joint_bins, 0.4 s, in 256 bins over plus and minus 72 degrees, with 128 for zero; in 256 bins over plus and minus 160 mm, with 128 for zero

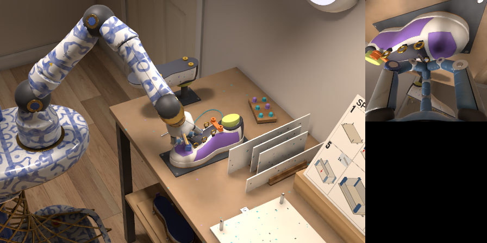R joints 7 38 -48 105 68 68 131, 496 -231 91, 42 32 -85, -75 66 -12, 0, tips 0 -9 132, 11 5 132, -3 2 133. Torso joints 467. Base. Camera -128 -1460 1313, 34 69 -65, 90 -43 2

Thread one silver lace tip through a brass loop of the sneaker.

129 128 129 128 129 128 127 0 128 128 128 128 128 128 128 128 128 128 128 128 128
